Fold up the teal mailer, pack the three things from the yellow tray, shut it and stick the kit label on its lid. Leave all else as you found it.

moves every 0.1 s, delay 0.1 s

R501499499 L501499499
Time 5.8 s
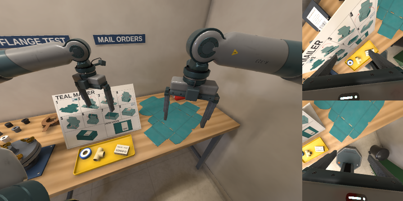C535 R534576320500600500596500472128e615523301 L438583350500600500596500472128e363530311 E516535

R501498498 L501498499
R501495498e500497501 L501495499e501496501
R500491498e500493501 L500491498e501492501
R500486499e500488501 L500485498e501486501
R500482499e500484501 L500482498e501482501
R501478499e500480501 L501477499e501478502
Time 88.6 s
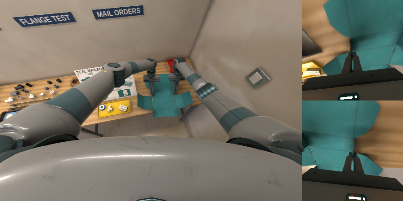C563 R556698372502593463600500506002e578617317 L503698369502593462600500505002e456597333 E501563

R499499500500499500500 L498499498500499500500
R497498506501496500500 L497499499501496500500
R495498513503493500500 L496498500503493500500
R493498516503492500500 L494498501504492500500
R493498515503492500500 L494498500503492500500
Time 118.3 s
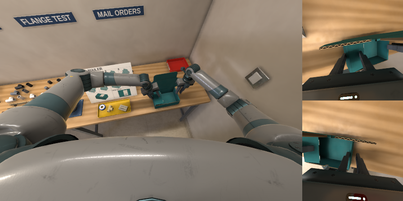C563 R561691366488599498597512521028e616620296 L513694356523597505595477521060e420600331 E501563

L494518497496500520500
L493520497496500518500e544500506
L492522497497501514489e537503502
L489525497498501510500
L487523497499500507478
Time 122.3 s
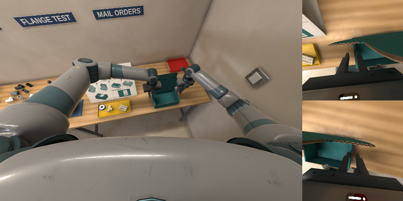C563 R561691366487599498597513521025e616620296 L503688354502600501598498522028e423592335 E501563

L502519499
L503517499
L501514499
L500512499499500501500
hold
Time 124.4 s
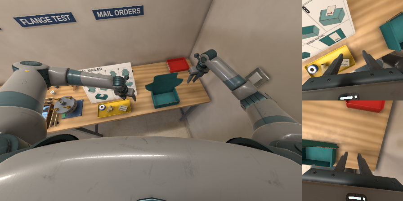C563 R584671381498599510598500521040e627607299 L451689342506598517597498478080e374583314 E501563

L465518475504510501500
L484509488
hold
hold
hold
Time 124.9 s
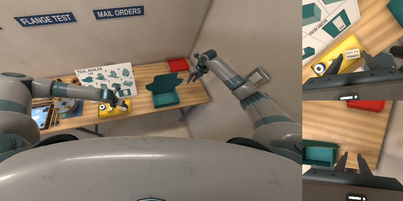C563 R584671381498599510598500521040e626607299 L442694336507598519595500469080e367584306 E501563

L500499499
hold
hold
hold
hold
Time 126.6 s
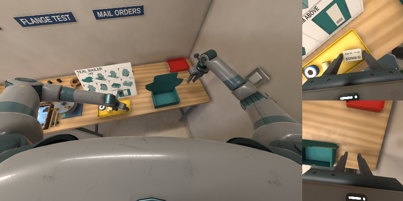C563 R585671381498599510598500521040e626607299 L441707335506598520596500471083e370591306 E501563

hold
L500499499500500500497
hold
L500499499500500500497
hold
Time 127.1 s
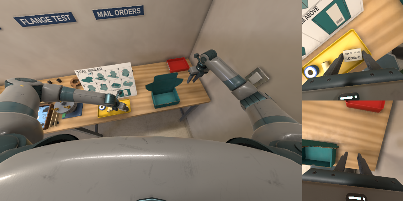C563 R585671381498599510598500521040e626607299 L441707335506598520596500471074e370591306 E501563

L500499499500500500497
hold
L500499499500500500497
hold
L500500499500500500497
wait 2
L500499499500500500497
L500497499
L500486499
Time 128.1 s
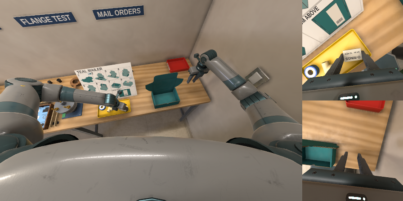C563 R585671381498599510598500521040e626608299 L441707335506598520596500471069e370591306 E501563

L500474499
L500464499
R500498498 L500464499e491479502
L500474499e495484503
hold
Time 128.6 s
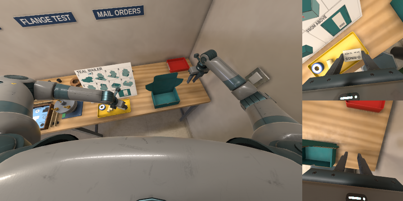C563 R585671381498599510598500521040e627607299 L441695335506598520596500471069e366584306 E501563

hold
hold
L525496504500495500500
L551493508500489500500e538519529
L571490511500486500500e556524540
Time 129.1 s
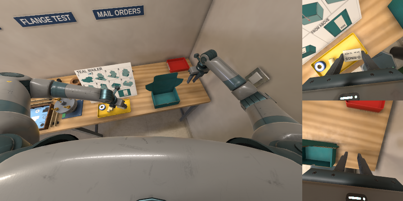C563 R585671381498599510598500521040e627607299 L449692337505598520597500476069e372586310 E501563

L574490511500485500500e562523539
L574490511500485500500e565522535
L572490510500485500500e567521531
L572490510501485500500e570519528
L572490510501485500500e571516524
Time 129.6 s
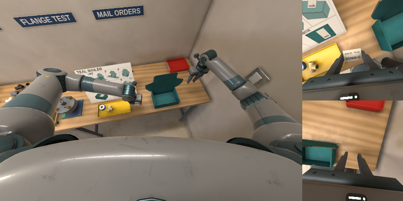C563 R584671381498599510598500521040e626608299 L477689341501598520600500497069e400596325 E501563

L573490511501485499500e573514519
L572490511500486499500e573511515
L572490511500489499500e573508511
L572490511500492500500e574505508
L572490511501495500500e574501505
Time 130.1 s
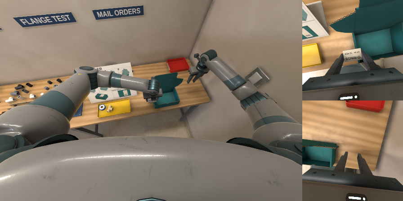C563 R584671381498599510598500521040e626607299 L510685347496598520598500518069e433600332 E501563

L571493511e572499501
L565507510e567503494
L556525508
L536547505
L517558503
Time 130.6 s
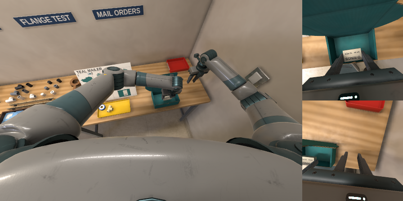C563 R584671381498599510598500521040e626607299 L539688352495598520598501521069e462603329 E501563

L502550500
L498531500e507513489
L498516499e503505495
R499499499 L498510500
L498507499
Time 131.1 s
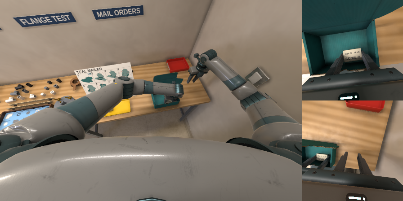C563 R584671381498599510598500521040e626607299 L542706352496598521598500521069e466610323 E501563

L499503499500500500511
L499500499
hold
hold
hold
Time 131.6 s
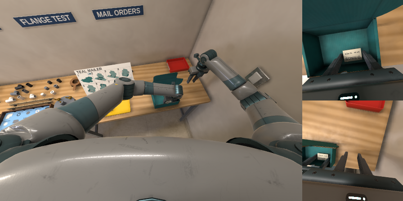C563 R584671381498599510598500521040e626607299 L541707352495598521598500521080e466610323 E501563

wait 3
L498498499
hold
hold
L498499499
hold
hold
L499472497
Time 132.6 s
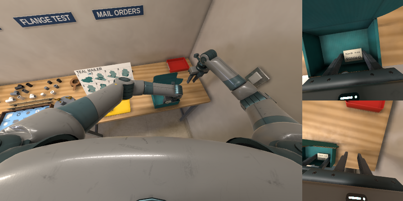C563 R584671381498599510598500521040e626607299 L541706352495598521598500521080e466610323 E501563

L498445496e486477519
L488427496e474468526
L473432496e464468526
L452451497e448477520
L434472499e435486513
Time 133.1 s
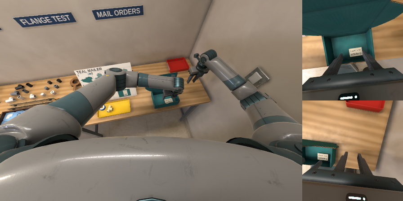C563 R584671381498599510598500521040e626608299 L533682351496598521598499521080e452599332 E501563

L423489500499498500500e427493505
L419497501499495500495e425495499
L418500501499491500500e428496493
L419501501500487501496e432496489
L419502500500485501500e433496484
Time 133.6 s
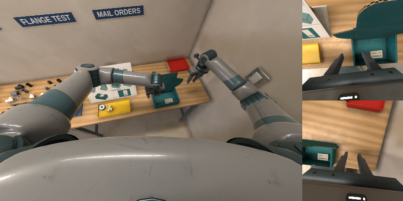C563 R584671381498599510598500521040e626607299 L499679352495598520595499530071e420597331 E501563

L419502500500484501496e434495481
L419503499499484500500e435494477
L420504496499484500496e437493473
L421507491500484500500e439493469
L421510487500484501496e442493465
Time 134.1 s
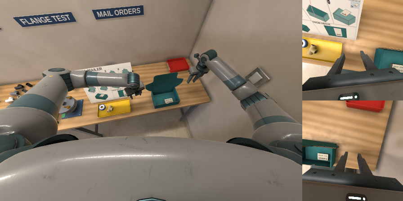C563 R584671381498599510598500521040e627607299 L461682350489598518584499554059e390594320 E501563

L422512484500484501500e445493462
L423513482500484500500e448491460
L423514481500484500500
L424515480500484500500
L424515480500484500500
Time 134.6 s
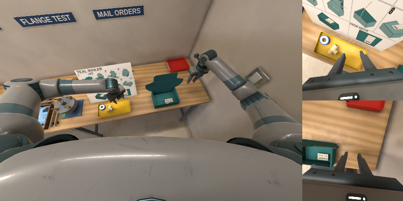C563 R584671381498599510598500521040e627608299 L430688344486598515570499572059e367590302 E501563

L424515480500485501497e463485459
L424514481500488501500e466481461
L429512482500491500500e471481464
L451508487500495500500
L476503493
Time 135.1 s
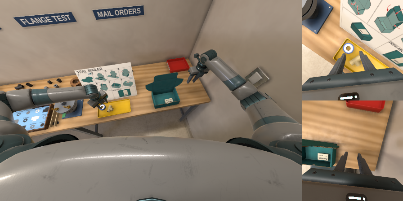C563 R585671381498599510598500521040e627608299 L398694336483598512556500583056e352583284 E501563

hold
hold
hold
L501499499
hold
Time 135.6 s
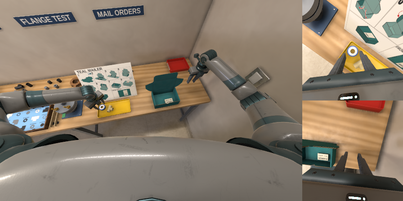C563 R584671381498599510598500521040e627607299 L397694336483598512556500583056e351583283 E501563

hold
hold
L502499499
L502500499
hold
L501499499
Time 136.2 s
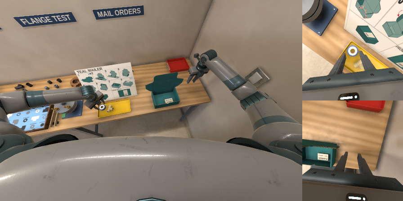C563 R585671381498599510598500521040e627607299 L397694335483598512556500583056e351583283 E501563

hold
hold
L501517499500499500504
L502533499
L503537498
L502526499
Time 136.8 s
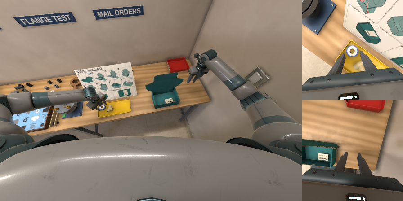C563 R585671381498599510598500521040e627607299 L398703336483598511555500583060e354588285 E501563

L501513499
hold
hold
hold
L500499499500500501492
